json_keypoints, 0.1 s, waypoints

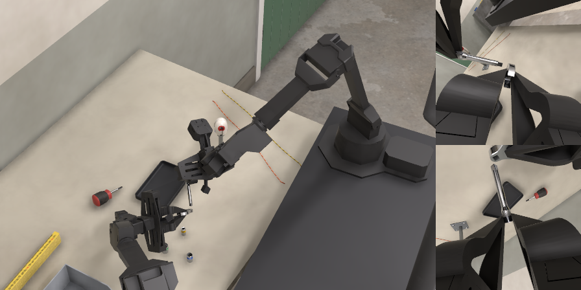R 402 -126 900, 59 -13 -80, 53 80 26, 11. L 390 -60 836, -35 -85 -39, -36 51 -78, 7. Camera -194 933 2268, 30 -63 -72, -90 -44 0
{"right": {"points": [331.6, -110.9, 995.4, 394.1, -138.9, 895.7, 410.7, -114.0, 903.9]}, "left": {"points": [432.3, 41.5, 883.5, 385.4, -53.5, 825.7, 395.1, -67.4, 847.0]}}

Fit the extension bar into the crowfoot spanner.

{"right": {"points": [334.8, -109.2, 995.3, 397.9, -138.0, 896.6, 412.2, -116.8, 903.0]}, "left": {"points": [428.5, 40.9, 878.9, 386.9, -56.5, 821.4, 395.4, -68.0, 839.3]}}
